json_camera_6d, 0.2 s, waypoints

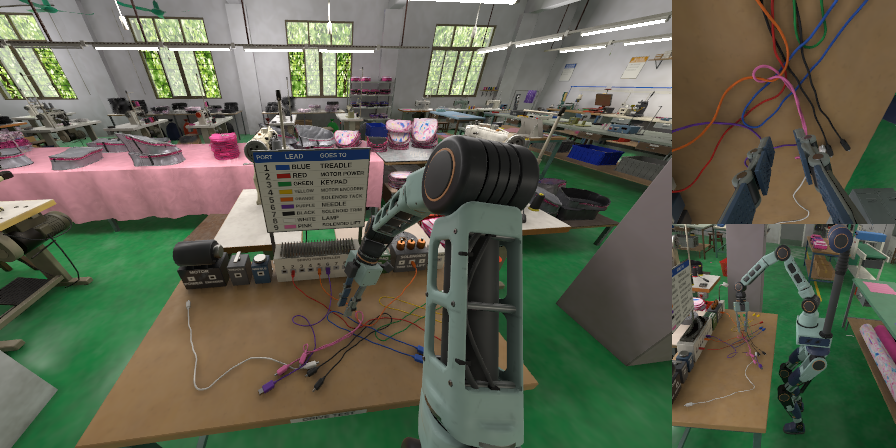R 32 260 715, -31 87 38, 45 48 -75, 30. Base. Head -6 32. Camera 723, 0 -85 -53
{"arm": {"position": [0.032, 0.260, 0.715], "rotation": [0.838, 0.062, 0.542, 0.449, 0.484, -0.751], "gripper": 0.030}, "base": [0.000, 0.000, 0.000], "head": [-0.102, 0.563]}

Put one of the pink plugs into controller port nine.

{"arm": {"position": [-0.020, 0.287, 0.688], "rotation": [0.652, -0.060, 0.756, 0.716, 0.378, -0.587], "gripper": 0.030}, "base": [0.000, 0.000, 0.000], "head": [-0.101, 0.561]}
